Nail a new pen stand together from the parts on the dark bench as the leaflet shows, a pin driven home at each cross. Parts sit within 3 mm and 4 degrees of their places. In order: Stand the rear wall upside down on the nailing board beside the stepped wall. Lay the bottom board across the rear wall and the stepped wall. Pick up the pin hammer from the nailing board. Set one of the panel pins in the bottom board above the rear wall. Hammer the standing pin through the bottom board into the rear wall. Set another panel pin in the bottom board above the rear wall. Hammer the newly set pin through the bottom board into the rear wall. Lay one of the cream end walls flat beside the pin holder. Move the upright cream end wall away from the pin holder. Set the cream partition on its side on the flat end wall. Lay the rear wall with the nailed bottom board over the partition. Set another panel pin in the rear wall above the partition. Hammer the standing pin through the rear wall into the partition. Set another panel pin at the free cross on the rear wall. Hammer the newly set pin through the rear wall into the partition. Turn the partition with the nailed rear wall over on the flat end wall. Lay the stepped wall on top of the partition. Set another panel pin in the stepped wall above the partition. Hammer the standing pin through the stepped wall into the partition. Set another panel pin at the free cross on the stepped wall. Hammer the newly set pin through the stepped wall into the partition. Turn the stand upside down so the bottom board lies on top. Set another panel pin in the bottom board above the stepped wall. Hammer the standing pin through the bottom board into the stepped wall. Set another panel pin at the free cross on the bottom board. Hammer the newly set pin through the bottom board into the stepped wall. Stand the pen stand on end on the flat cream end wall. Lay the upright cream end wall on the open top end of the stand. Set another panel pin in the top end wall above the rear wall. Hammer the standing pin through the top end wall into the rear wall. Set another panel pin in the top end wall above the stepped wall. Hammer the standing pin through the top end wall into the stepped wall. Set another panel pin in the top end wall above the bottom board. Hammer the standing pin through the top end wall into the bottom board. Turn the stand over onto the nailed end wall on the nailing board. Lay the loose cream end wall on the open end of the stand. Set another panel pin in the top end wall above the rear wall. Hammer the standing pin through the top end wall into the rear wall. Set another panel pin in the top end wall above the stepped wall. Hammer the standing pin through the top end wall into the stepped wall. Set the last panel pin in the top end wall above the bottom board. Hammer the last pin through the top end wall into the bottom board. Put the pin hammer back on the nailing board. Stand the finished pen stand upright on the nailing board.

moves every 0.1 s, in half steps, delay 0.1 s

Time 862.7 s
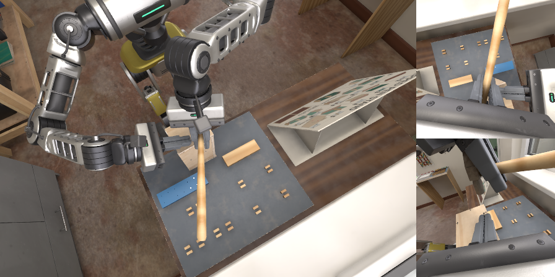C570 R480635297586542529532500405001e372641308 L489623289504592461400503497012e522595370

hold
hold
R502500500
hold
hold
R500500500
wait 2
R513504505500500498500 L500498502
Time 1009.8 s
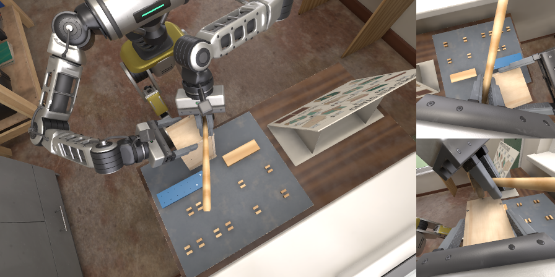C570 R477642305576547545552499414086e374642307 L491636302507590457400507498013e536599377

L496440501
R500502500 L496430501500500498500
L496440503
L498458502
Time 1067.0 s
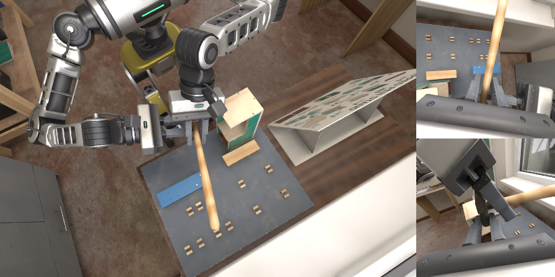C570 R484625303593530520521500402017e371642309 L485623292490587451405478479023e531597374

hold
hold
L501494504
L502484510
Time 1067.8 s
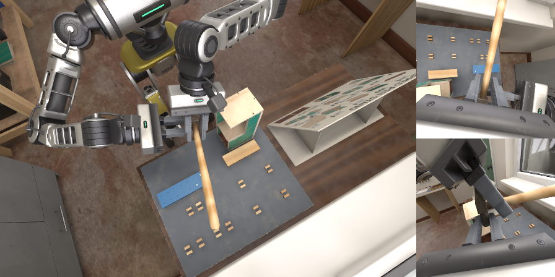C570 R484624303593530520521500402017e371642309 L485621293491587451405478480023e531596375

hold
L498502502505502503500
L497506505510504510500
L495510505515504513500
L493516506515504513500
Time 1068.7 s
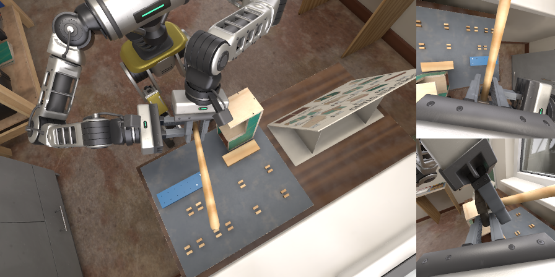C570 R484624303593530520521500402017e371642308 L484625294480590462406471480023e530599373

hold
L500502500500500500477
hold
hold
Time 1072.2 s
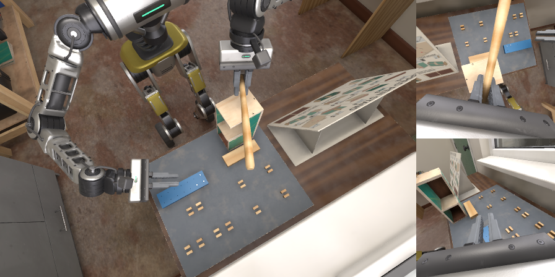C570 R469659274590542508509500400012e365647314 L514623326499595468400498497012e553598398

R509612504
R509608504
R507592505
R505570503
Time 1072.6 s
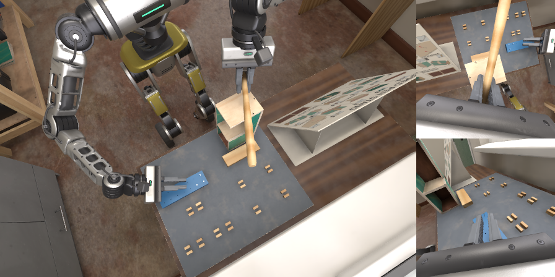C570 R471683275590542508509500400012e368657319 L515623327500595468400499498012e553598399

R502542502
R500518502
hold
hold
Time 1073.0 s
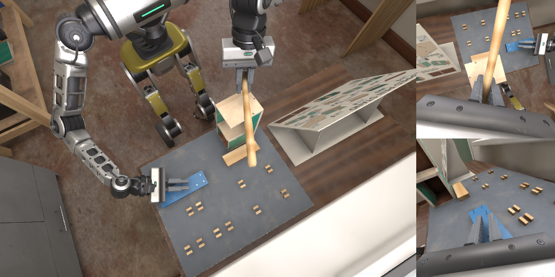C570 R471690275590542508509500400012e371661322 L515623327500595468400499498012e553598399

hold
R516504499499502506500
R533508500498502513500
R539510500499500515500
R533512500500500512500
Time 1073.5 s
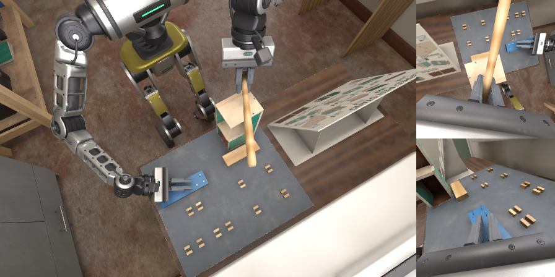C570 R475691275589546507508500400012e373660320 L515623327500595468400499498012e553598399

R518508500
R506504501
hold
R500500500500500502497
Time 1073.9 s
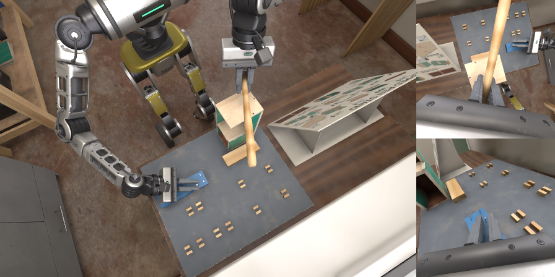C570 R479693275586551507508500400012e377660318 L515623327500595468400499498012e553598399

hold
hold
R500500500500500500497
hold
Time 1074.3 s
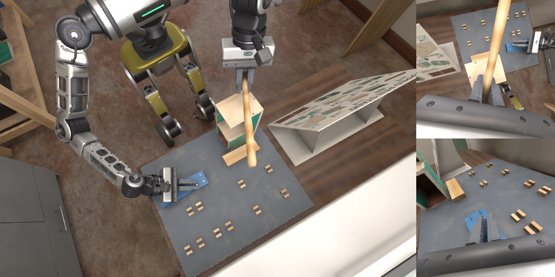C570 R479693275585551507508501400003e377659317 L515623327500595468400499498012e553598399

hold
hold
R500500500500500500497
hold
hold
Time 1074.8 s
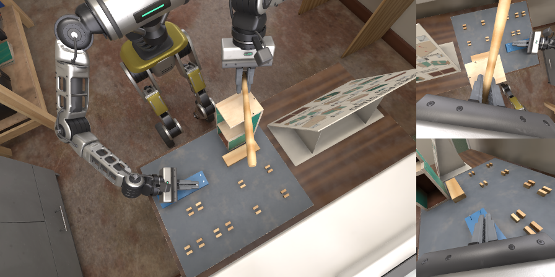C570 R479693275585551507508501400002e377659317 L515623327500595468400499498012e553598399

R500500500500500500506
hold
R500498500
R500492500
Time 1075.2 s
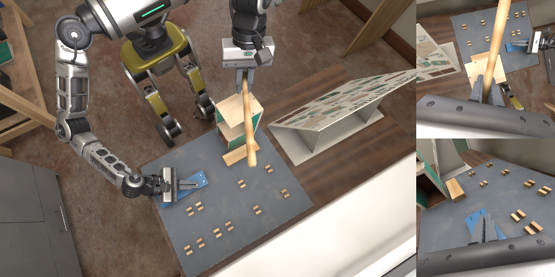C570 R479693275585551507508501400002e377659317 L515623327500595468400499498012e553598399

R500484500500500498506
R498482502499500496500
R497484505500500492500
R495490507502500487500
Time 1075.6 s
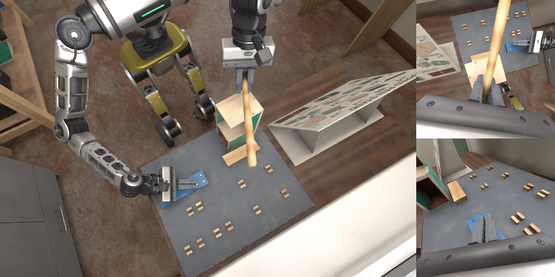C570 R479690276586550507508500400002e376659317 L515623327500595468400499498012e553598399

R493496507501500485500
R495500505500500490500
R498504502
R500520502500500498500
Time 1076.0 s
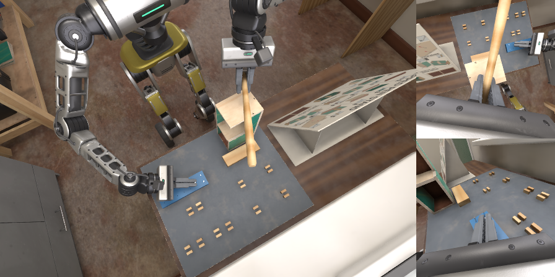C570 R478689277590543507508500400002e374661320 L515623327500595468400499498012e553598399

R500534500
R498532500
R496528503501500504506
hold
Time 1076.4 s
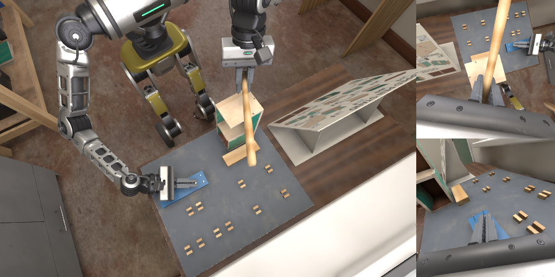C570 R478692277591540507508500400003e376663321 L515623327500595468400499498012e553598399

hold
R498510500501500504506
hold
hold
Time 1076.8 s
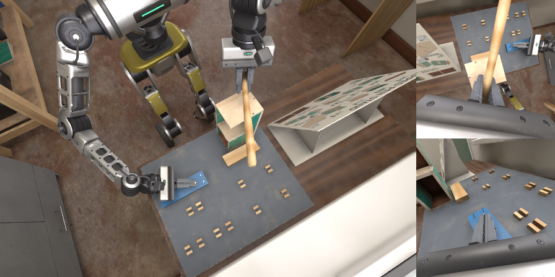C570 R478694277591541507508500400001e375663322 L515623327500595468400499498012e553598399

hold
hold
R500484500500500502490
R500460500
R502434498
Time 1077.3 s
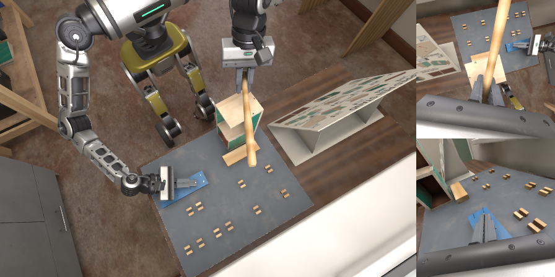C570 R478693277590542507508500400001e375662321 L515623327500595468400499498012e553598399

R500420500500498500500
R500404500500496500500
R500392500500494500500
R500384502e497462474
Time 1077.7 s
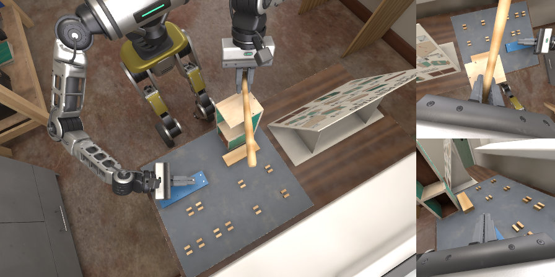C570 R478676277590542508509500400001e372656317 L515623327500595468400499498012e553598399

R498384502500496500500
R498386502500494500500
R503388505500494500500
R513396524500494500500
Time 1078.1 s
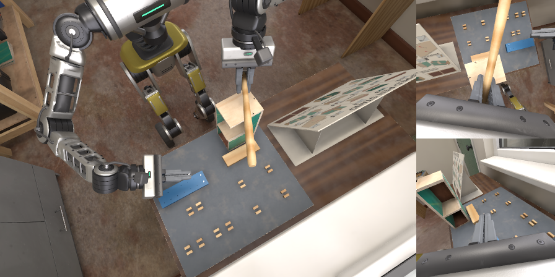C570 R478652277590542512513500401001e372647311 L515623327500595468400499498012e553598399

R523412544500492500500
R532446565500492500500
R538478578500492500500
R541496583500492498500
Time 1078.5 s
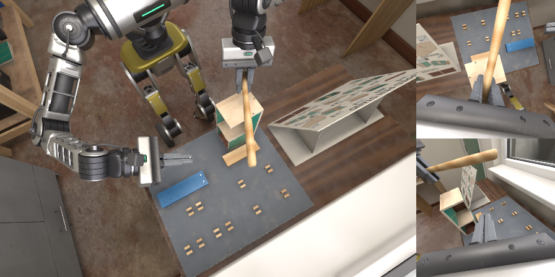C570 R482634286589543516518500402001e376641306 L515623327500595468400499498012e553598399

R543502583500492498500
R543504583500492500500
R541504583500492500500
R541504583500492500500
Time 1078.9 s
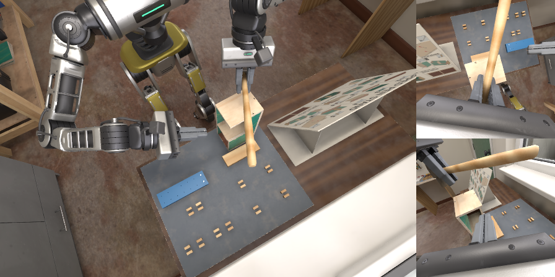C570 R491633304588543521523500403001e380643306 L515623327500595468400499498012e553598399

R541504583500492500500
R541502583500492500500
R541502580502494500500
R534502567500494498500
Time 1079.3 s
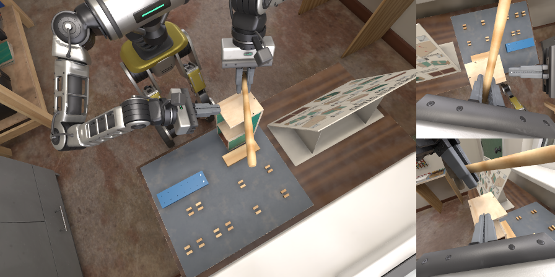C570 R500634321587543526529500404001e389645305 L515623327500595468400499498012e553598399

R524502550
R512502528500498500500
hold
R500500500
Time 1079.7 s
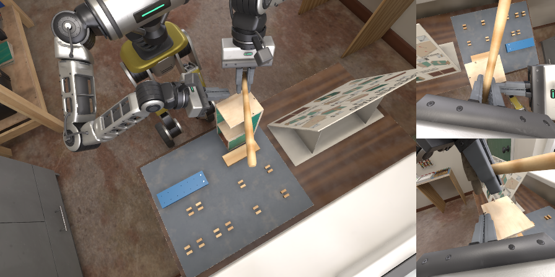C570 R506635333586542528531500405001e397647305 L515623327500595468400499498012e553598399

hold
hold
R518504507
R537508513502500498500 L502500500500500498500
R542512516
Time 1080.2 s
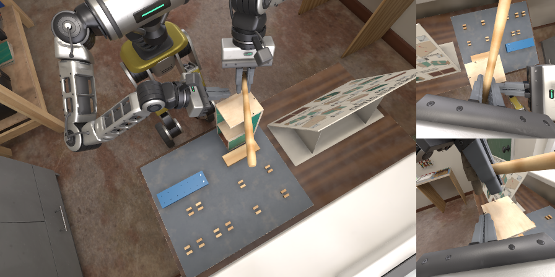C570 R507635333586542529532500405001e398647306 L515623327500595468400499498012e553598399

R533514514
R518508507500500498500
R507504503
R500506500
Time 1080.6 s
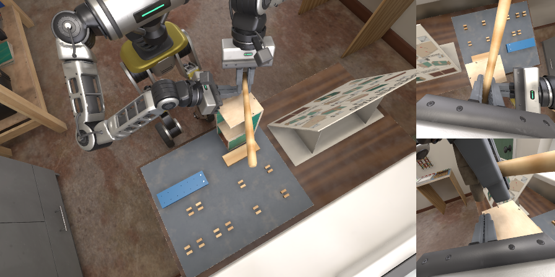C570 R514637336586541529532500405001e404649307 L516623326501595468400500498012e553598399

R500510500
hold
hold
hold
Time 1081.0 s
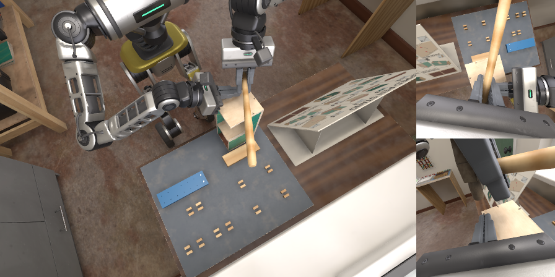C570 R514638336587540529532500405001e404650307 L515623327501595468400500498012e553598399

hold
L502566500
L504612499
L500532502
R500504498 L495444503
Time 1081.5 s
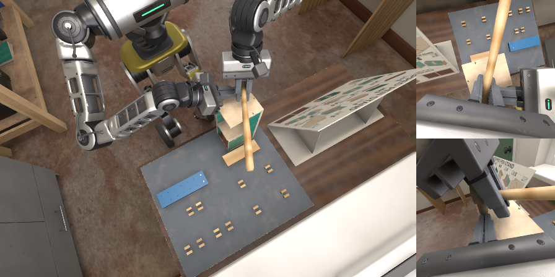C570 R514638336587540529532500405001e404650307 L515633327500595468400499497012e555603400

L501494494
L504570499
L502522502
L496438501
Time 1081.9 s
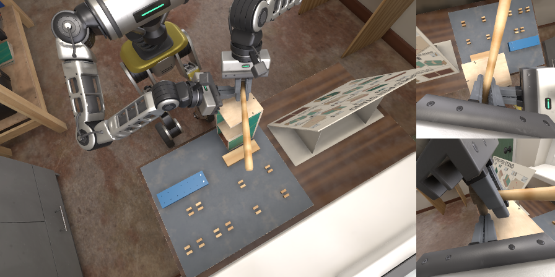C570 R514638336587540529532500405001e404650307 L515633327500595468400500497012e555603400

L497442495
L498494500
L504536499
L504538499
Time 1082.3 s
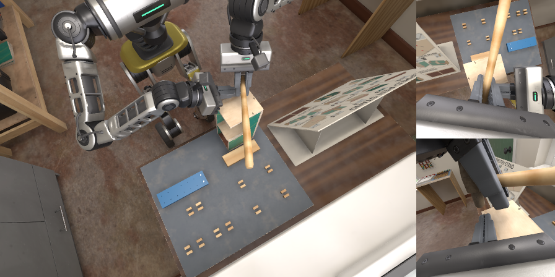C570 R514638336587540529532500405001e404650307 L515628327501595468400500498012e554600399

L500528500
L500520500
L500510500
hold
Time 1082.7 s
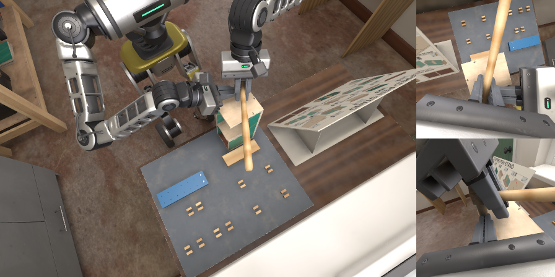C570 R514638336587540529532500405001e404650307 L515633327501595468400500498012e555603400

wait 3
L500484500
L498462500498500498500
L498446500496500499500
L498450500496500501500
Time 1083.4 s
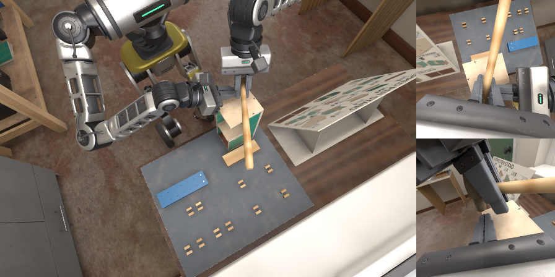C570 R514638336587540529532500405001e404650307 L515628327501594467400501498012e554602399

L500470500
hold
hold
L505568495e510526510
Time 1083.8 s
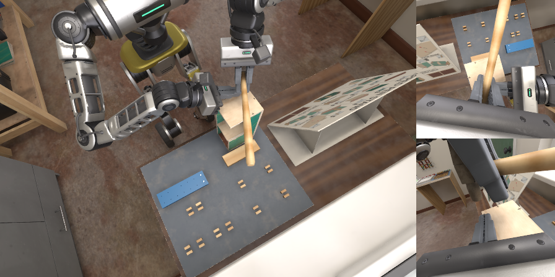C570 R514638336587540529532500405001e404650307 L515623327501594466400500498012e554599399

L507616494
L502530498500500500500
L496438499
L501492494
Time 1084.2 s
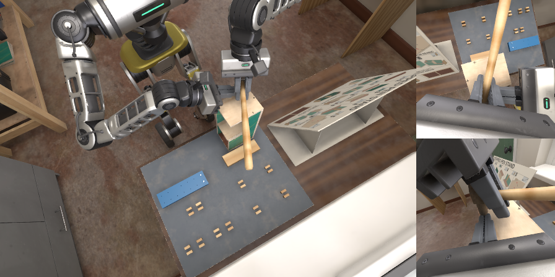C570 R514638336587540529532500405001e404650307 L515630326501594466400500497012e555602400

L506580501
L504526501
L498440500
L501494494
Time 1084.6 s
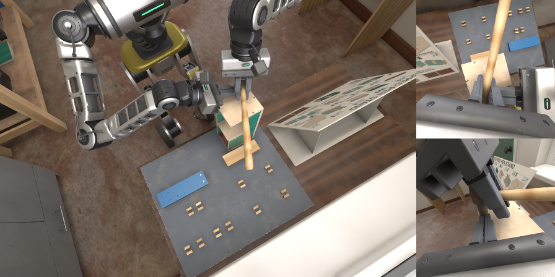C570 R514638336587540529532500405001e404650307 L515631326501594466400500497012e555603400

L504578501
L504524501
L496432501
L495436495
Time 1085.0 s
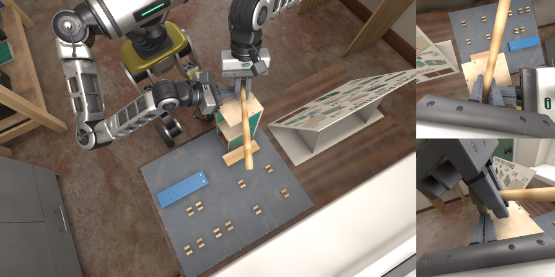C570 R514638336587540529532500405001e404650307 L515631326501594466400500497012e555603400

L496492501
L504540499
L506546499
L502534500
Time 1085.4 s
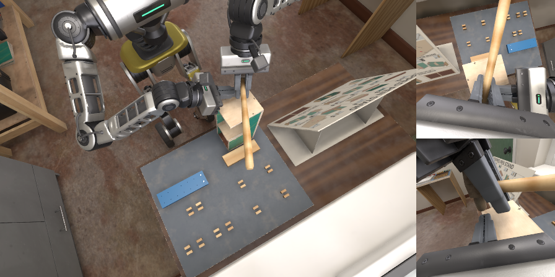C570 R514638336587540529532500405001e404650307 L515630326501594466400501497012e554601400

L500522500
L500510500
hold
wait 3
L500486500
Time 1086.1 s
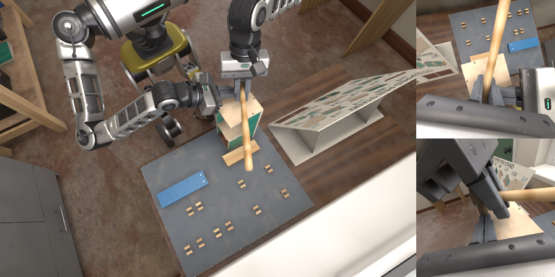C570 R514638336587540529532500405001e404650307 L515633326501594466400501497012e555604400

L500464500
L500448500
L498452502498500500500
L498470500
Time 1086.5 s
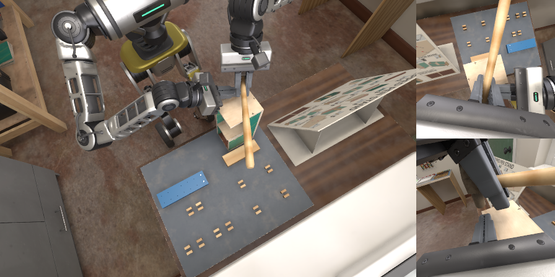C570 R514638336587540529532500405001e404650307 L515626326501594466400500497012e554601400

hold
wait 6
R500502500 L502500500
R500500500
hold
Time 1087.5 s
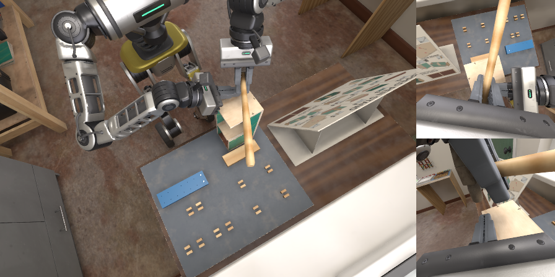C570 R514638336587540529532500405001e404650307 L515623326501594465400500498012e554599399

R500500500500500500512
hold
hold
hold
